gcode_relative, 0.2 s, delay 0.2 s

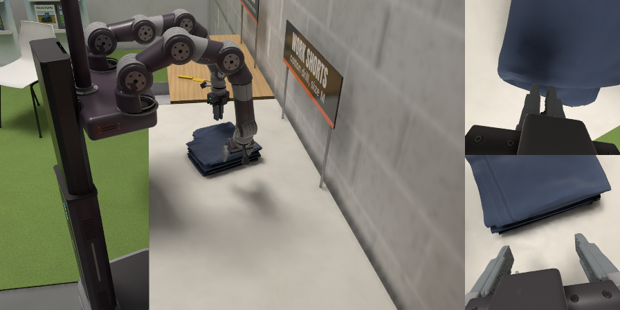R 449 -172 930, 15 53 -84, 99 -15 8, 94. L 539 149 927, 0 1 -100, -98 -19 0, 12. Base. Camera -301 -1406 1857, 43 72 -54, 87 -50 2

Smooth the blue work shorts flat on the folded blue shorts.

T1 G91 G1 X3.4 Y0.1 Z-1.7
T2 G91 G1 X3.4 Y0.0 Z-2.0
